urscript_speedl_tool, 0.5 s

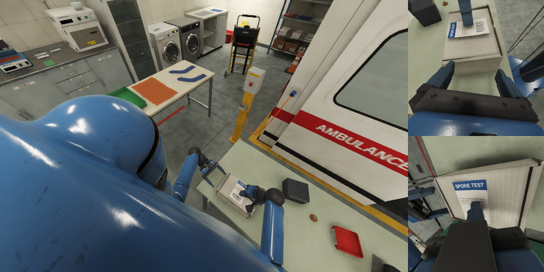R 218 816 207, -38 88 29, 70 48 -53, 0. L 88 830 296, 63 61 -47, -73 26 -63, 94. Base. Camera 920, 0 80 60, 100 0 0

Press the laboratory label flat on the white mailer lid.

speedl(in_tool([0.000, 0.000, 0.000, 0.00, 0.00, 0.00]), a=5) # right
rq_move(255) # right
speedl(in_tool([-0.013, -0.009, 0.039, -0.03, -0.06, -0.57]), a=5) # left
rq_move(0) # left
set_base([0.000, 0.000, 0.000])
